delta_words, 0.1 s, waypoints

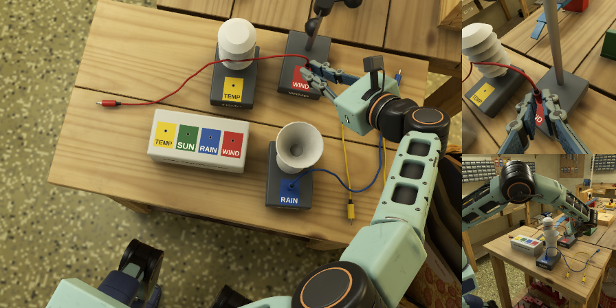R 160 937 362, -49 63 60, 78 2 62, 12. Base. Camera 1025, 0 98 21, 100 0 0

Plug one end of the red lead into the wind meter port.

R down 10 near 1 tipnear 1 close 12 B500500500
